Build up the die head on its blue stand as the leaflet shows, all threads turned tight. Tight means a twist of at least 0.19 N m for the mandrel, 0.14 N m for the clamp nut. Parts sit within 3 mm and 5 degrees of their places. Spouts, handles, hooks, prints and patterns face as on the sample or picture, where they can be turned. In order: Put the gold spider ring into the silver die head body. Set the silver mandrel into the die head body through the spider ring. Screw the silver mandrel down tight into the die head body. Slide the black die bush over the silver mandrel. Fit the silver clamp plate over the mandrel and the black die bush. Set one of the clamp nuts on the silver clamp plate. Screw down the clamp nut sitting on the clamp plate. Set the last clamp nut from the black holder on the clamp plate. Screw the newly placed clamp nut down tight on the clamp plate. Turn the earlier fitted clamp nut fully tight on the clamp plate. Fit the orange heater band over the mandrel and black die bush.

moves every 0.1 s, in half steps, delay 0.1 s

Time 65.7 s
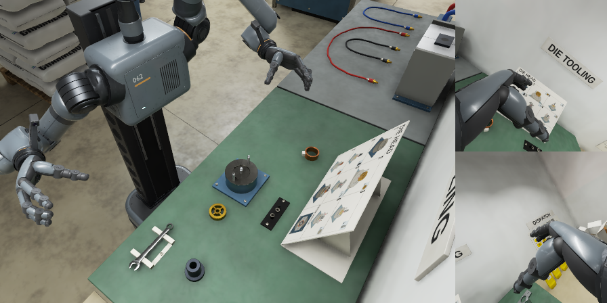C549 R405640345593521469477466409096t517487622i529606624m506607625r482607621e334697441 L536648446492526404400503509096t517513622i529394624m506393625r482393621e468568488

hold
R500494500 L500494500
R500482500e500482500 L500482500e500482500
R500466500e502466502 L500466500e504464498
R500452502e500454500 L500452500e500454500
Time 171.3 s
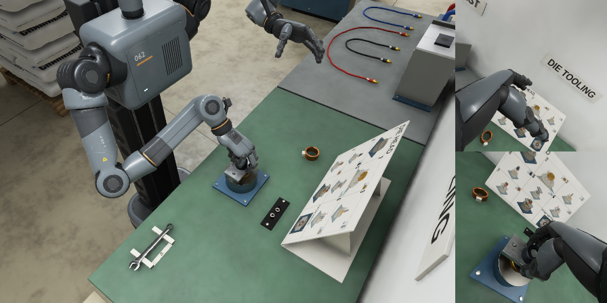C549 R501703413498600497581500442045t517514624i526575624m506577625r486543557e408687387 L542628451499526403400503502096t517513622i529394623m506393625r482393621e472548488

R500504500
R502510498
R500510498
R500510498
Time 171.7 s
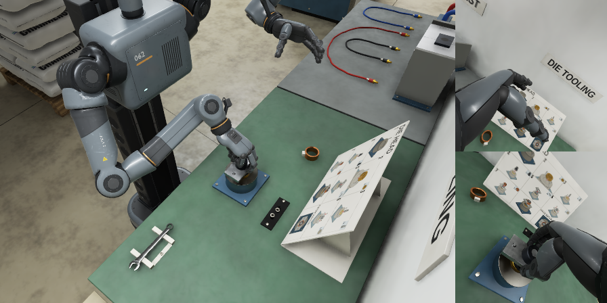C549 R502704413500600495581497441045t516514624i526574624m506577625r486543557e407687388 L542628451499526403400503502096t517513622i529394623m506393625r482393621e472548488

hold
hold
R500500498
R500494498
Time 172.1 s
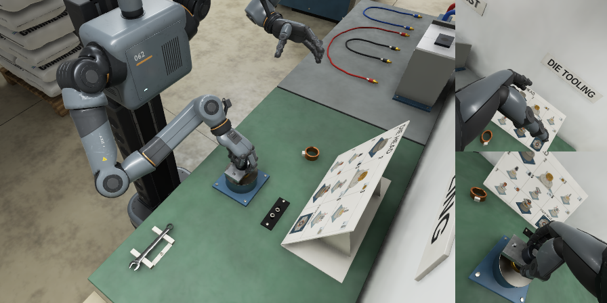C549 R502704413500600495581497441045t516514624i526575624m506577625r486543557e407687388 L542628451499526403400503502096t517513622i529394623m506393625r482393621e472548488

R502490498
R502486498e509494495
hold
hold
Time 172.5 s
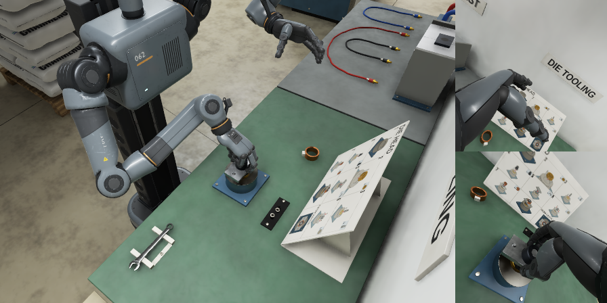C549 R502703413499600495581498441045t516514624i526575624m506577625r486543557e408687387 L542628451499526403400503502096t517513622i529394623m506393625r482393621e472548488

hold
R500496500498502498500
R500500500
R500504500i500493499m500486495
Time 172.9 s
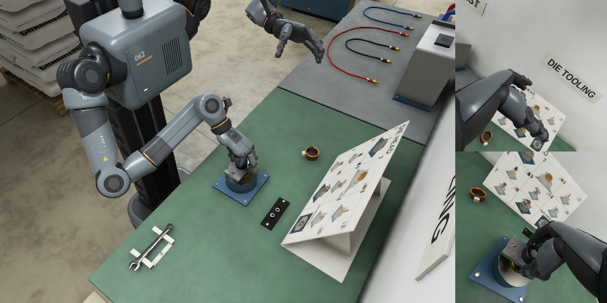C549 R501703413500600494580497440045t516514624i526575624m506577625r486543557e408687387 L542628451499526403400503502096t517513622i529394623m506393625r482393621e472548488

R500506500
R500506500
hold
hold
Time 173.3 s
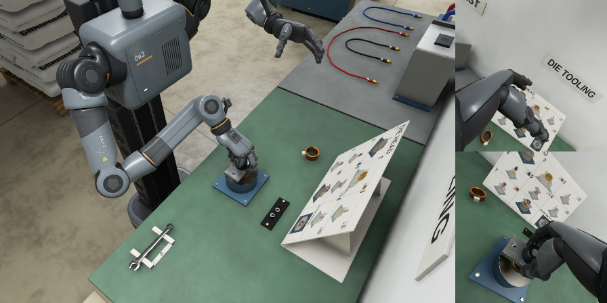C549 R501704413500600494580497440045t516514624i526575624m506577625r486543557e408687387 L542628451499526403400503502096t517513622i529394623m506393625r482393621e472548488

hold
R500500500500502500500t504534492i500488498m500480493
R500500502t504539488i499485496m500478491
Rt505542487i499482496m500475491
R500502500t504532492i499486497m500480494
Rt501511499i500495499m500493498
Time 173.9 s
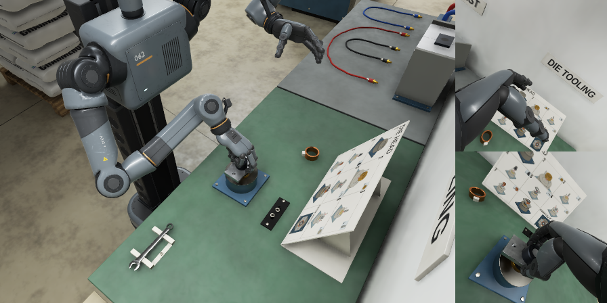C549 R501704413500600494580496440044t515515624i526575625m506578625r486543557e408687388 L542628451499526403400503502096t517513622i529394623m506393625r482393621e472548488

Rt500499500i500501500m500500499
Rt500498500i500501500m500501500
R500502500t500498500i500502500m500502500
Rt500497500i500503500m500503500
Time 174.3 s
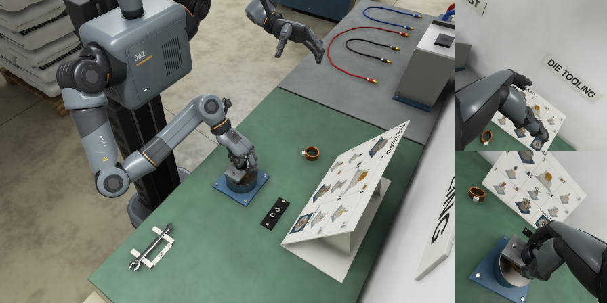C549 R501704413500600494580496440046t515514624i526575624m506578625r486543557e407687388 L542628451499526403400503502096t517513622i529394623m506393625r482393621e472548488

Rt501495500i501508500m500506500r500499502
Rt501493500i501513500m500507500r500499505
Rt501495500i501513500r500498506
Rt501498500i500505500r500498506
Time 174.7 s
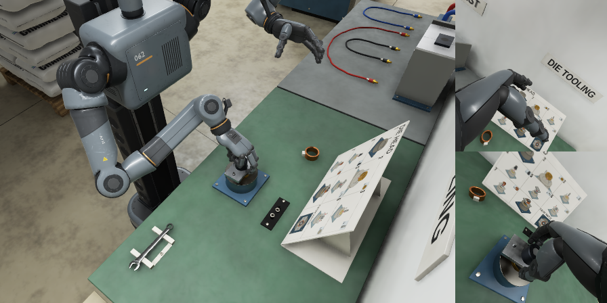C549 R501704413500600494580497440063t516507624i527588624m506586625r487542561e407687388 L542628451499526403400503502096t517513622i529394623m506393625r482393621e472548488

Ri500499500r500499505
hold
Rr500500502
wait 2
R500490500
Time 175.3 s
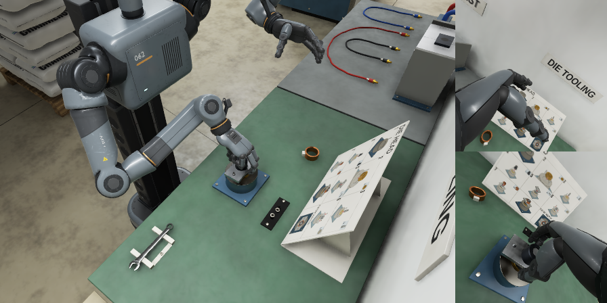C549 R501704413500600494580497440063t517507624i527587624m506586625r487540567e408687388 L542628451499526403400503502096t517513622i529394623m506393625r482393621e472548488

R500482500
R500474500
R500470500
R500474502
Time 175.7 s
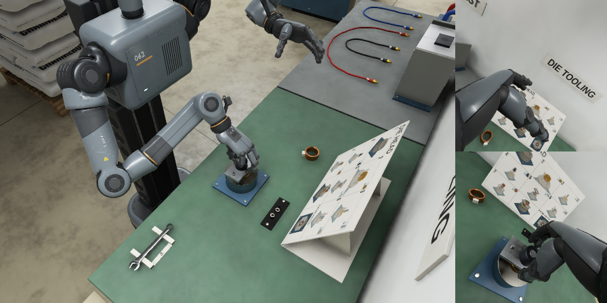C549 R501700413500600494580496440063t517507624i527587624m506586625r487540567e410686388 L542628451499526403400503502096t517513622i529394623m506393625r482393621e472548488

R498482500
R498490500
R500496500
hold
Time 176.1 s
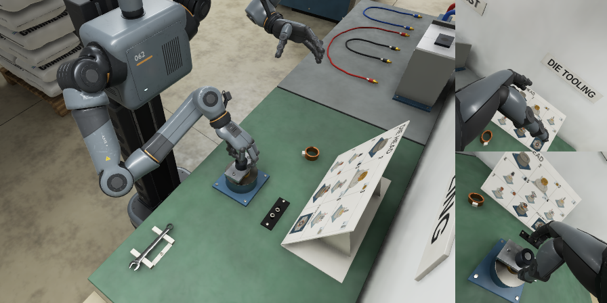C549 R501697413500600494580497440063t517507624i527587624m506586625r487540567e411686388 L542628451499526403400503502096t517513622i529394623m506393625r482393621e472548488

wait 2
L500498500
R500490500e500488496 L500490500e498490500
R500472500e500470496 L500474500e500474500
R500460500e500458498 L500460500e500460500
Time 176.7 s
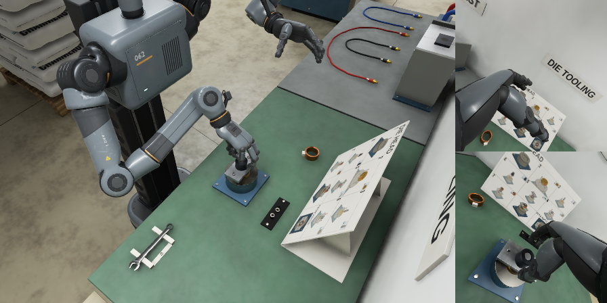C549 R501696413500600494580497440063t517507624i527587624m506586625r487540567e411686387 L542628451499526403400503502096t517513622i529394623m506393625r482393621e472548489

R498458500e500458500 L498458500e500458500
R498466500e498462500 L498464500e504462498
R500482500e498478500 L500480500e504478498
hold
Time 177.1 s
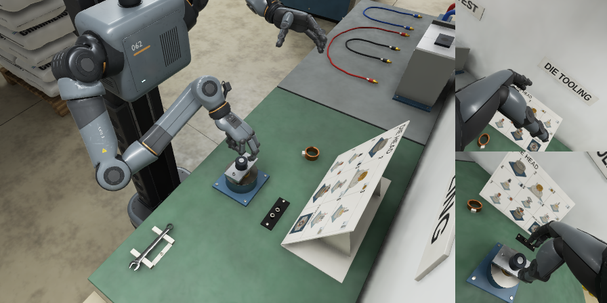C549 R501687413500600494580497440063t517507624i527587624m506586625r487540567e411677387 L542619451499526403400503502096t517513622i529394623m506393625r482393621e472539488

hold
R500498500
hold
hold
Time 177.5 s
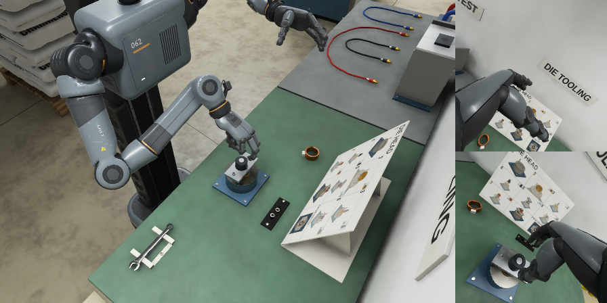C549 R501687413500600494580497440063t517507624i527587624m506586625r487540567e411676387 L543618451499526403400503502096t517513622i529394623m506393625r482393621e472538488

B494500500
B483500500
B474500501
B474500502
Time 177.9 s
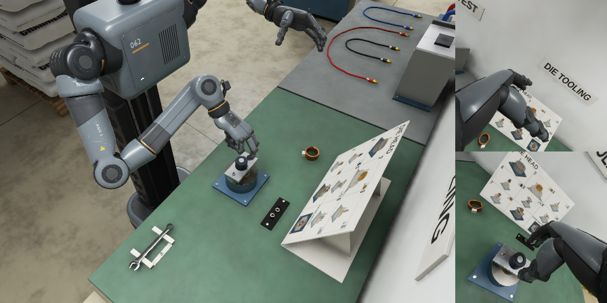C549 R500687414500600495580497439063t517507624i527587624m506586625r487540567e408676389 L541619451499526404400503502096t517513622i529394623m506393625r482393621e470538490

B485500502
hold
hold
hold
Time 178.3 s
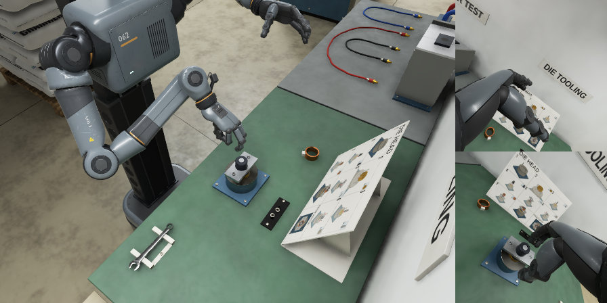C549 R493686421501600494580496440063t517507624i527587624m506586625r487540567e403676394 L533618459499526403400504502096t517513622i529394623m506393625r482393621e464538495

hold
hold
hold
hold
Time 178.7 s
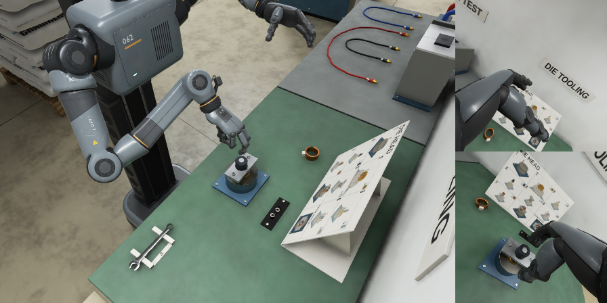C549 R494687419500600494580497440063t517507624i527587624m506586625r487540567e404676393 L535618457499526403400503502096t517513622i529394623m506393625r482393621e464538495

hold
hold
Rt500499500i500502501m500496499
Rt500493500i501508501m500479491
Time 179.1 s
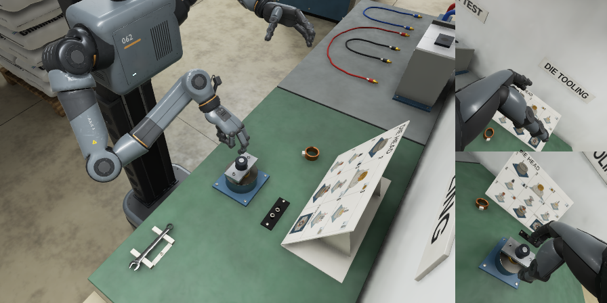C549 R494687419500600494580497440063t517507624i527587624m506586625r487540567e403676393 L535619457499526404400503502096t517513622i529394623m506393625r482393621e464538495

Rt500486499i501513500m500465474
Rt500483499i501514499m500466459
Rt500487498i501510498m500481466
Rm500493481
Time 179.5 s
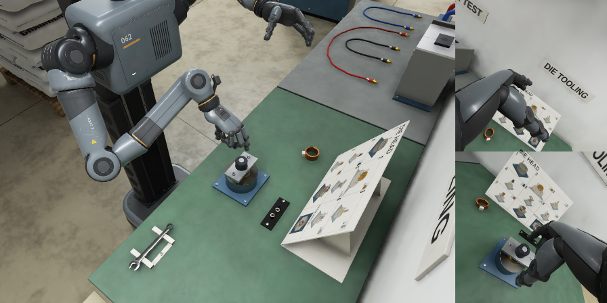C549 R494687419500600494580497440068t517490623i529603624m506547590r487540567e403676393 L535618457499526403400503502096t517513622i529394623m506393625r482393621e464538495

Rm500498493
Rm500499495
R500498500t500502501i499494502m500500496
R500486500t500507502i499487502
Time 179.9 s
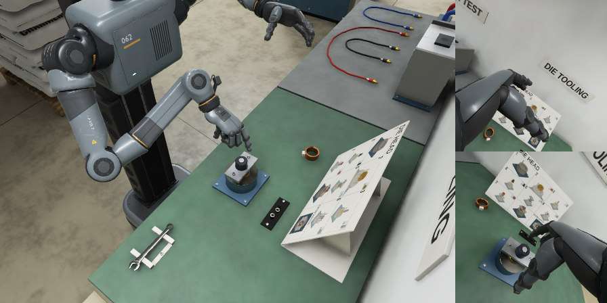C549 R494687419500600494580497440071t517487622i529605623m506544577r487540567e403676393 L535618457499526403400503502096t517513622i529394623m506393625r482393621e464538495

R500470498500498500500t500511502i499485499
R511460489502496500500t500511501i499489497
R525460475502494500500t500511498i499491490
R543492454502492500500t500510493i499489486
